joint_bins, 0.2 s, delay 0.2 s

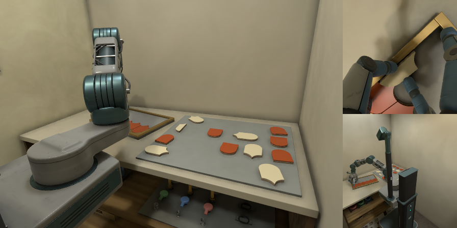R joints 7 -44 48 71 -13 51 149, 617 333 34, 4 20 -98, -21 -95 -21, 22, tips 0 -19 157, 98 0 155, 0 22 157, -97 0 156. Torso joints 589. Base. Camera -218 -453 379, 84 43 -33, 43 -90 -5

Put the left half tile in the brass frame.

128 128 128 128 128 128 128 12 128 128 128 128 128 128 128 128 128 128 128 128 128 128 128 128
